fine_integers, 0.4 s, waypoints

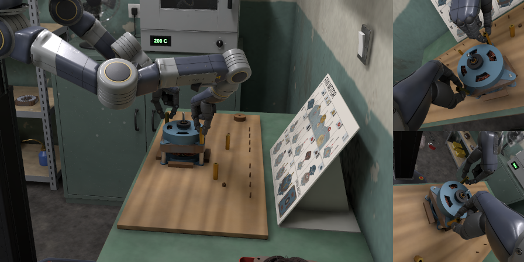R 546 -53 127, 0 0 -100, -66 75 0, 1, tips 15 35 124, 16 58 125, 6 44 66, -10 40 58, -21 40 54. L 430 51 126, 0 0 -100, -98 -20 -1, 1, tips 15 -36 124, 16 -59 125, 7 -44 65, -10 -41 58, -21 -40 52. Base. Camera 635 -1278 643, -8 92 -39, 100 9 2
54639,-5253,12667,11077,-29349,31,55,1504,3522,12391,1591,5775,12484,607,4379,6639,-971,4042,5842,-2141,4044,5361,43050,5125,12575,-24306,19842,-48,81,1538,-3565,12355,1617,-5877,12499,658,-4414,6470,-957,-4062,5793,-2119,-3999,5236,0,0,0

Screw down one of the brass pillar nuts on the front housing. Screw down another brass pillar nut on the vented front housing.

54650,-5253,12559,10711,-29551,111,0,1608,4824,11983,1791,4577,12078,609,4483,6266,-971,4169,5597,-2152,4169,5111,43067,5134,12601,-23960,20270,-39,49,1548,-4128,12173,1709,-5217,12282,656,-4510,6366,-1057,-4162,5693,-2067,-3976,5204,-1,2,-6
